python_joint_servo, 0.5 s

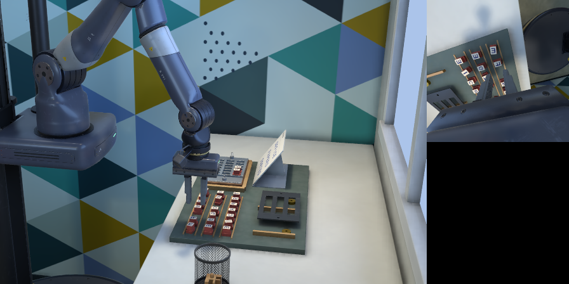R joints 20 53 94 1 34 69, 465 -148 83, 0 1 -100, -100 0 0, 25. Torso joints 531. Base. Camera 736 -1555 785, -15 92 -36, 99 17 2
arm.servo_j([0.354, 0.924, 1.635, 0.014, 0.588, 1.206])
arm.gripper.move(0.025)
torso.move(0.531)
base.move(0.000, 0.000, 0.000)

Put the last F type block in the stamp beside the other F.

arm.servo_j([0.389, 0.985, 1.619, 0.009, 0.538, 1.181])
